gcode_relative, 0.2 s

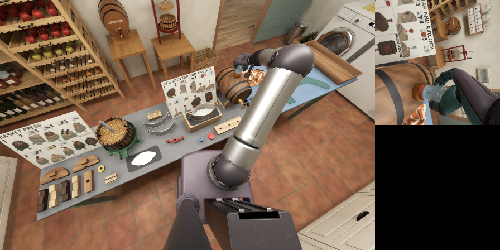R 730 -226 317, 41 -33 -85, 63 78 0, 35, tips 15 20 124, 24 70 125, 6 70 125, -10 42 56, -22 41 51. Base. Camera 7 151 911, 45 -1 -90, -2 -100 0

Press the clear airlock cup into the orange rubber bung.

G91 G1 X-0.6 Y0.1 Z-0.2 A0.0 B0.0 C0.0 S20.5
M100 (thumb) -2.2 -21.6 7.1
M100 (index) 1.5 10.7 3.0
M100 (middle) 0.6 9.8 4.2
